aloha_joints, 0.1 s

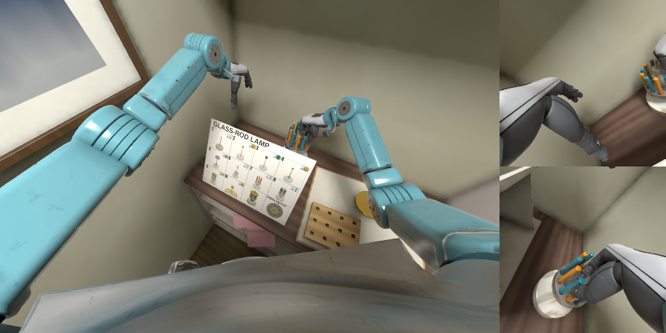R joints 33 25 -7 81 42 -76 -24, 554 -303 203, -1 0 -100, 89 45 -1, 6, tips 15 31 124, 16 60 126, 6 45 63. L joints 76 -7 -48 40 47 -57 0, 656 -57 355, 10 -11 -99, -80 58 -15, 96, tips 15 12 123, 21 -106 124, 4 -106 125. Torso joints 455. Base. Camera 100 -10 701, 57 -8 -82, -14 -99 0
[1.328, -0.128, -0.830, 0.693, 0.814, -0.996, -0.007, 1.00, 0.015, 0.012, 0.123, 0.021, -0.106, 0.124, 0.004, -0.106, 0.125, 0.570, 0.433, -0.123, 1.409, 0.725, -1.319, -0.412, 0.06, 0.015, 0.031, 0.124, 0.016, 0.060, 0.126, 0.006, 0.045, 0.063, 0.455, 0.000, 0.000, 0.000]

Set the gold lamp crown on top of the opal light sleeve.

[1.328, -0.128, -0.830, 0.693, 0.814, -0.996, -0.007, 1.00, 0.015, 0.012, 0.123, 0.021, -0.106, 0.124, 0.004, -0.106, 0.125, 0.570, 0.433, -0.123, 1.409, 0.725, -1.319, -0.413, 0.08, 0.015, 0.031, 0.124, 0.015, 0.061, 0.126, 0.006, 0.045, 0.066, 0.455, 0.000, 0.000, 0.000]
